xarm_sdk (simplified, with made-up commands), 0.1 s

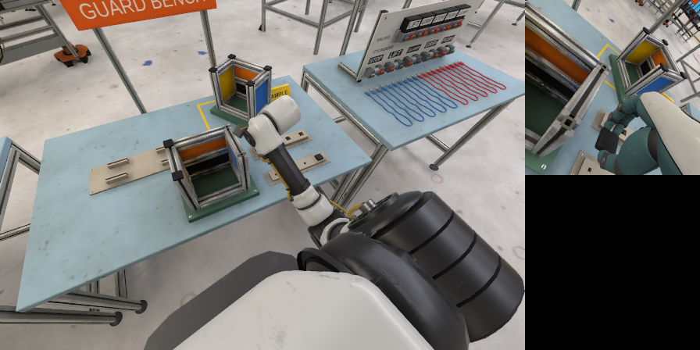R 455 -311 249, 0 0 -100, 98 -17 0, 27, tips 15 27 124, 24 68 125, 7 69 125, -10 43 55, -22 42 51. Base. Head -35 55. Camera 50 -46 766, 47 -33 -82, -57 -82 0
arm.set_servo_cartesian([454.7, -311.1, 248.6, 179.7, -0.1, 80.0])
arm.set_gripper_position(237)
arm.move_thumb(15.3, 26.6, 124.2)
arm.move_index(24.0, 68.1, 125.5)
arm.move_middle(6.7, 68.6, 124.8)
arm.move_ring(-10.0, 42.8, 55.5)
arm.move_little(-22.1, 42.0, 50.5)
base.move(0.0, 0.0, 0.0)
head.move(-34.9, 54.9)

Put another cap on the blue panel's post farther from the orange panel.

arm.set_servo_cartesian([459.9, -272.2, 276.1, 180.0, -0.1, 80.1])
arm.set_gripper_position(104)
arm.move_thumb(16.7, 39.7, 121.0)
arm.move_index(23.0, 60.8, 123.8)
arm.move_middle(6.2, 63.0, 123.0)
arm.move_ring(-10.1, 42.6, 55.6)
arm.move_little(-21.4, 41.2, 51.0)
base.move(0.0, -0.1, 0.0)
